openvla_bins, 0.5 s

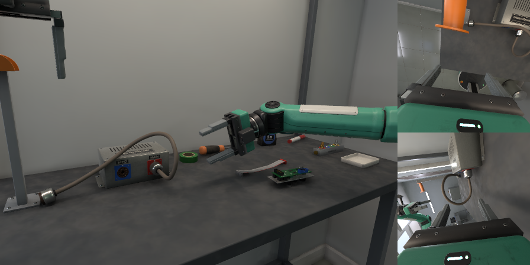R 25 35 639, -88 37 -30, 25 89 37, 70. L -264 -88 354, -2 97 24, 87 -10 48, 110. Camera 290, 2 -97 -24

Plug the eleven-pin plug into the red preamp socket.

done
